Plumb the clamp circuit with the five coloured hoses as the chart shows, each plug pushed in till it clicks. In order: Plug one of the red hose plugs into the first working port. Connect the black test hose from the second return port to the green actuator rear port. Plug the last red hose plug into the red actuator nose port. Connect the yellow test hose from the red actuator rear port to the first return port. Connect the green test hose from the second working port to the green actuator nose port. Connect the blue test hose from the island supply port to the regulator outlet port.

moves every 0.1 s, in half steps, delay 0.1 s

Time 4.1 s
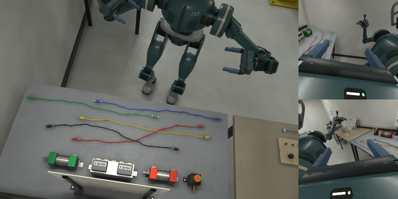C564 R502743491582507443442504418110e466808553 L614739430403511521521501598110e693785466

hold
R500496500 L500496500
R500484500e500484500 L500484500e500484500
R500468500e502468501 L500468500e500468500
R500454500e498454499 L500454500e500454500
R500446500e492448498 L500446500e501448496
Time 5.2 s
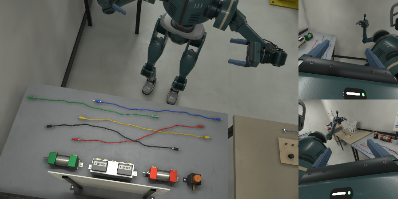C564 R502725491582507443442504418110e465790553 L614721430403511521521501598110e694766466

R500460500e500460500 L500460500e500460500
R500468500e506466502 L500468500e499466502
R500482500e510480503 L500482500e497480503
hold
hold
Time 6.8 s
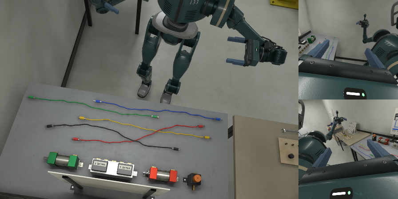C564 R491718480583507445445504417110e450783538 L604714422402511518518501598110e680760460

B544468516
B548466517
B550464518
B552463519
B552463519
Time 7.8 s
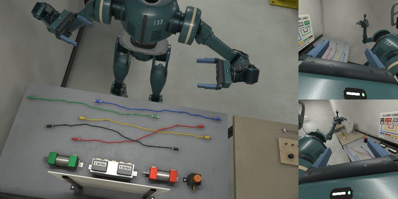C564 R446718430590507457457504410110e398783483 L566714388401511505505500600110e637760436

B541471515
B537474513
B531478511
B525481509
B520486508
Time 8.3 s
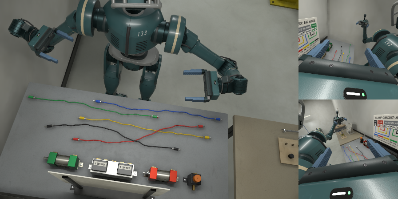C564 R432718410592507461461504408110e382783462 L553714374401511500500500600110e623760426

B514490505
B507495503
hold
hold
hold
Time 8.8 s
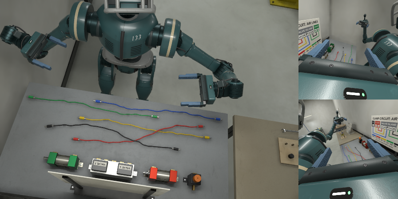C564 R428718405593507463462504407110e379783458 L551714371401511499499501600110e620760424

hold
hold
hold
hold
R505506491509500498460 L496510493507498498460
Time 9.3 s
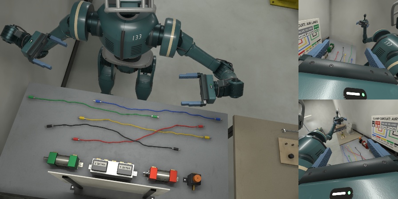C564 R428718405593507463462504407110e379783458 L551714371401511499499501600110e620760424

R509512482518498495460 L489524487519496493460
R516520465533498493460 L482542476532492488460
R522528452546498490460 L476556466544488484460
R526534445555496489460 L472566461551486481460
R527536443558496487460 L472568459554486480460
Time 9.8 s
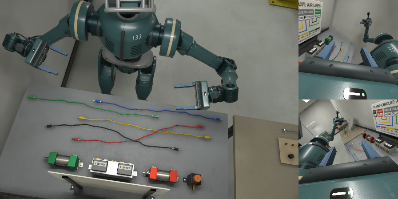C564 R433724396594512469466537414070e375777458 L546726364403523496489470595071e623752426

R531538444559498490460 L474572461552484479460
R536540446559500492467 L475574464552480477466
R543544450559502496500 L478578467553478476500
R549550452560502503500e497476453 L482578470549476474500
R551552454561502505500e506482441 L482582474549476474500
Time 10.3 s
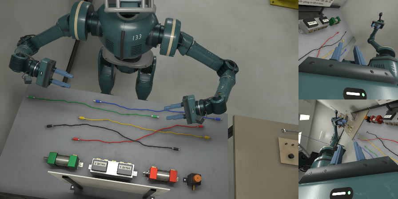C564 R444735382595522479470579446028e372769450 L540746355411545496464435566028e620750418

R552552457561502505500 L486580477547474474500
R553556459560504509500 L492580477546470471500
R554560465557506512500 L497580480542468470500
R552564469556510516500 L501582484540468470500
R553568474556512522500 L504582485538466469500
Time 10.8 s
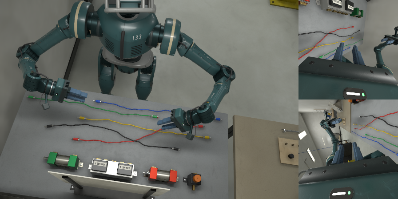C564 R458751372592539491461592496028e376767434 L538768349426568497434429523028e616753411

R550570477554512524500 L511580484536462469500
R548570478551514525500 L518580487534460468500
R542574483550516529500 L524576488530460467500
R535576485547520532500 L530574490524458465500
R527576487542524535500 L534572491523456465500
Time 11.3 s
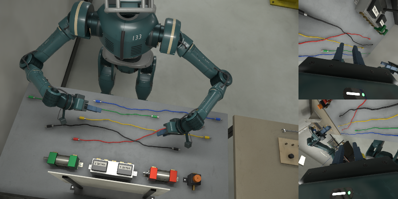C564 R470771366578562504442570543028e385764420 L543789345451587497416451476028e613755407

R520576489540524536500 L540570493521456464500
R515578492537526540500 L548566491516454465500
R511578491534528541500 L555560491510454463500
R499572489530530542500 L560556492507452462500
R484570489523532544500 L564550493504452464500
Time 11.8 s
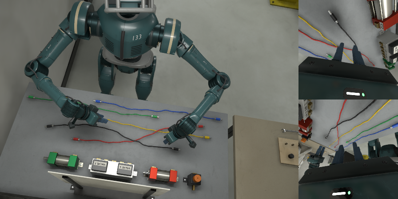C564 R473791363553584512439528574028e393761410 L556806343483598496425484436028e611756405

R474568488518534545500 L569544493500452465500
R470566487514536546500 L575540492496454463500
R465562486512536547500 L583534493492454462500
R460556487510536546500 L585526493487454465500
R449546481503536547500 L577520493486460469500
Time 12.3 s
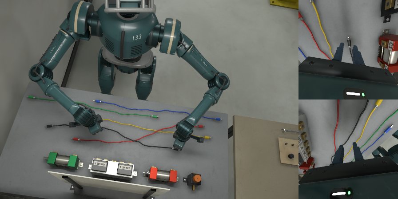C564 R465808360518598512463495593028e400759405 L577816341518598491457500410028e611757406

R440538479495538546500 L562516495489468474500
R431530474491538545500 L538510496495480482500
R427524473489536545500 L519504499498490491500
R426520475487534544500 L506500500499496498500
R433518479488532542500
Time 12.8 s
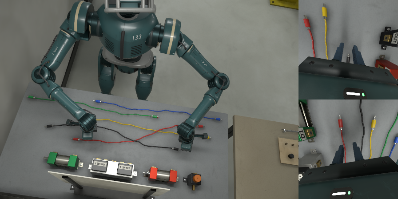C564 R447817353480598505499494600028e403756402 L586819341533594491473500404028e611758406

R449514483491526531500
R468510489494516519500
R483504495497508510500
R496500499499502504500
hold
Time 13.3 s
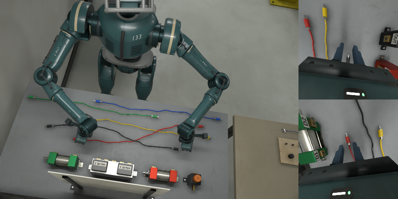C564 R439819350464593505514500599028e406756401 L586819341533594490473500404028e611758406

hold
R496514499500498500500
R492530500500496500500
R485546502500494500500
R481552501500494500500
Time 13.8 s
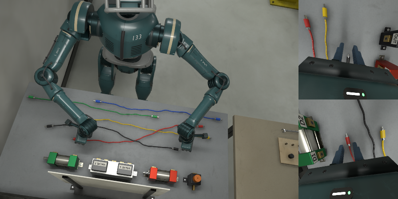C564 R437824350464593504511500599028e406758401 L586819341533594490473500404028e611758406

R483548501500496500500
R485536500500498500500
R490524499500498500500
R494516500
hold
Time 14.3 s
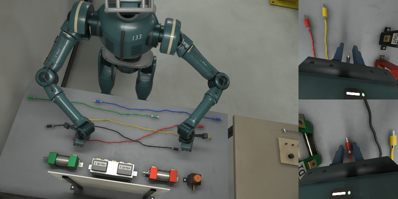C564 R434833351464593503509500600028e405762403 L586819341533594490473500404028e611758406

R500502500
hold
R500502500500500500472
hold
hold
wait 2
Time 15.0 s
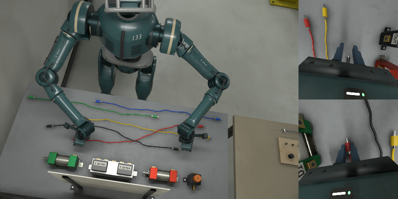C564 R434833350464593503509500600014e405762403 L586819341533594490473500404028e611758406

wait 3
R499494502
R499480502
R502460499500496500500
R505444497500490500500
R514434494500482500500
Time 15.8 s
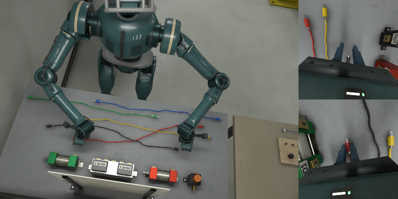C564 R434828351464593502506500600014e403759403 L586819341533594490473500404028e611758406

R523430492500474500500
R538436490502468501500
R549444489502464501500
R560454486500464500500
R567460484500464500500
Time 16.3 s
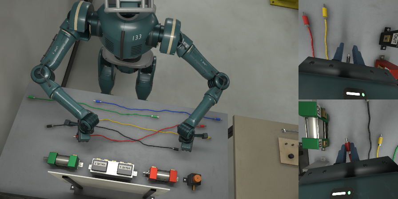C564 R443811348464593492479500598014e406751399 L586819341533594490473500404028e611758406

R569470484500466500500
R565478485501468498500
R549486489501476498500
R531490492500484500500
R516496496
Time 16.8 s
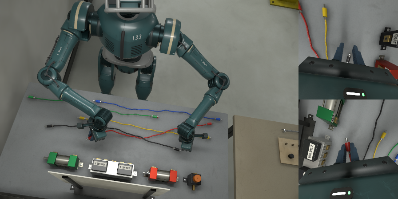C564 R459804345468593483453500588014e414748395 L586819341533594490473500404028e611758406

hold
hold
hold
R500500500 B499501505
B497503519
B495505534
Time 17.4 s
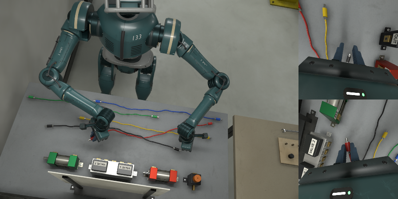C564 R461804344468593482451500587014e417748393 L588819342534594491474500403028e613758409

B495506542
B496505536
B498503518
hold
hold
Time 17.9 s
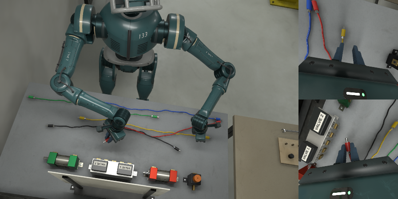C564 R478804343470593479442499581014e427748388 L604819354534594494484500401028e621758422

hold
hold
hold
hold
hold
hold
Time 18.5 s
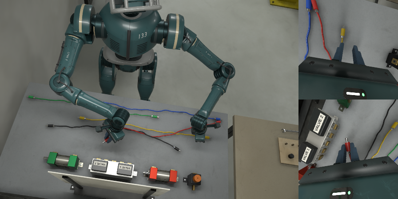C564 R477804343470593479442500582014e426748388 L603819354534594494484500401028e620758422

R509496498500496500500
R518494495500490500500
R534492491500480500500
R548492487500474500500
R559496482498468499500
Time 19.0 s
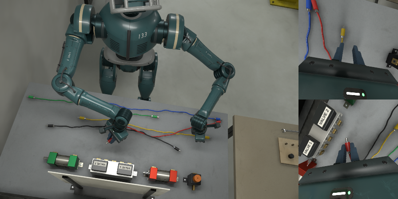C564 R484803341473593476432499573014e431747387 L603819354534594494484500401028e620758422

R564502481498466499500
R564512481500464500500
R562520478501464498500
R557532477501464498500
R550540477500464500500
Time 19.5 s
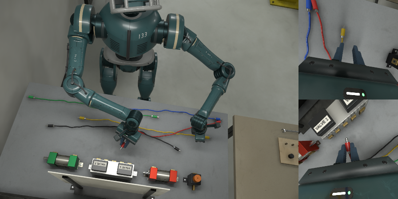C564 R501807336483593468412500547014e443748386 L603819354534594494484500401028e620758422

R541550479500464500500
R533554480499466498500
R521554483499468498500
R512552487500472500500
R507538490500478500500
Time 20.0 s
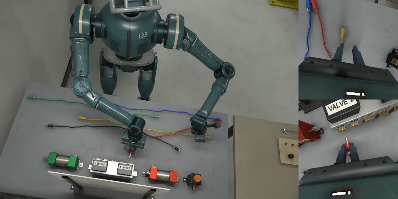C564 R508820331493593465402500519014e449754388 L603819354534594494484500401028e620758422

R504524495500486500500
R501510496
R500504500
hold
hold
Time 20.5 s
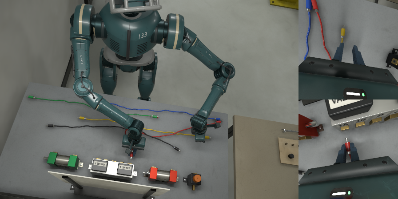C564 R509823330495593464401500513014e449755388 L603819354534594494484500401028e620758422

hold
R500500500
hold
hold
hold
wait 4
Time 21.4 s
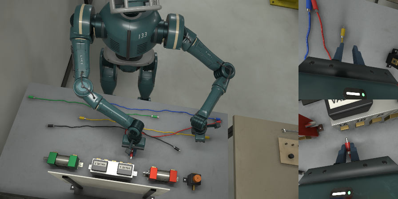C564 R509823330495593464401500513014e449755388 L603819354534594494484500401028e620758422

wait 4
R498500493
R496502486
R495502482
R495502480
R496500478
R497500480
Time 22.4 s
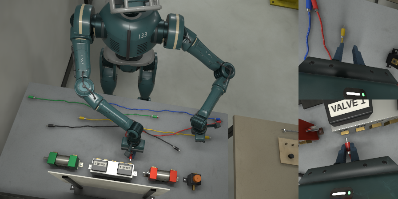C564 R508824326495593464401500513014e452755389 L603819354534594494484500401028e620758422

R497500480
R496500478
R495502474
R496502472
R496502472
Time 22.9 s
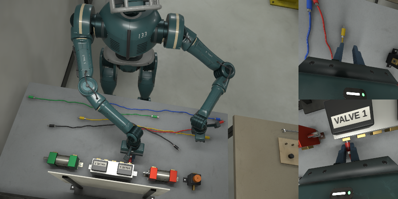C564 R507824322495594466401500513014e456755389 L603818354534594494484500401028e620758422

R496502476
R496502484
R497502489
R499502498
R499502502
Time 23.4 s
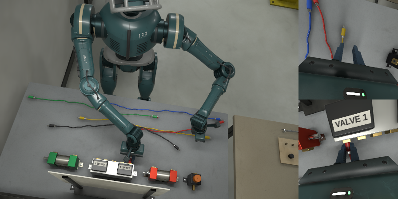C564 R507824321495594465401500513014e455755389 L603818354534594494484500401028e621758422

R499502504
hold
hold
R501502504500500500514 L492492500500506500500
R501500504 L480484498500512500500
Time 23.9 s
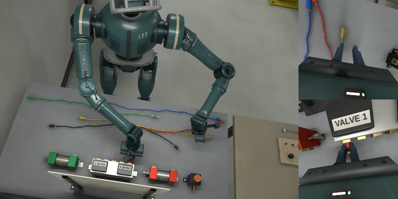C564 R507824321495593463401500513014e454755389 L603818353534594494484500401028e621758422

R500494506 L459476497500520500500
R498482508502502501500 L440474493500528500500
R489468518502506501500 L426480489501534498500
R474456526500514500500 L418490489501536498500
R451456534500524500500 L416502486500538500500
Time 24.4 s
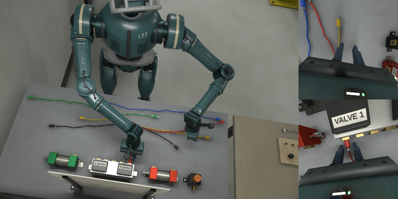C564 R506819325494593464401500516028e448752387 L589813352532594486461500408028e617759417

R430464542501532498500 L417510485500538500500
R414474546501536498500 L423520484498536499500
R406482546502538501500 L436526484498530499500
R402490543502538501500 L460526488500522500500
R401494542502538501500 L479520492500514500500
